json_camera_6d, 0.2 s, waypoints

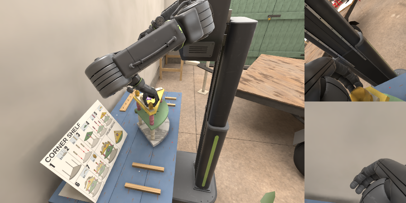R -75 -429 1115, -21 97 8, -88 -23 41, 30, tips 13 18 104, 17 61 105, 3 60 105, -10 61 102, -24 62 92. L -6 16 776, 4 83 56, -100 8 -4, 21, tips 15 -21 104, 20 -54 105, 5 -55 105, -9 -36 47, -18 -35 43. Base. Camera 729, -4 -83 -55
{"right": {"position": [-0.075, -0.429, 1.115], "rotation": [-0.414, -0.014, -0.910, -0.885, -0.228, 0.406], "gripper": 0.030, "thumb": [0.013, 0.018, 0.104], "index": [0.017, 0.061, 0.105], "middle": [0.003, 0.060, 0.105], "ring": [-0.010, 0.061, 0.102], "little": [-0.024, 0.062, 0.092]}, "left": {"position": [-0.006, 0.016, 0.776], "rotation": [0.072, 0.558, -0.827, -0.997, 0.076, -0.035], "gripper": 0.021, "thumb": [0.015, -0.021, 0.104], "index": [0.020, -0.054, 0.105], "middle": [0.005, -0.055, 0.105], "ring": [-0.009, -0.036, 0.047], "little": [-0.018, -0.035, 0.043]}, "base": [0.000, 0.000, 0.000]}

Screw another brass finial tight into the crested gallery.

{"right": {"position": [-0.074, -0.429, 1.116], "rotation": [-0.410, -0.014, -0.912, -0.885, -0.235, 0.401], "gripper": 0.031, "thumb": [0.013, 0.017, 0.104], "index": [0.017, 0.061, 0.105], "middle": [0.003, 0.060, 0.105], "ring": [-0.010, 0.060, 0.102], "little": [-0.024, 0.062, 0.092]}, "left": {"position": [-0.007, 0.016, 0.776], "rotation": [-0.792, 0.370, -0.486, -0.609, -0.419, 0.674], "gripper": 0.006, "thumb": [0.012, -0.033, 0.101], "index": [0.019, -0.047, 0.103], "middle": [0.005, -0.052, 0.104], "ring": [-0.009, -0.035, 0.047], "little": [-0.018, -0.034, 0.043]}, "base": [0.001, 0.000, -0.001]}
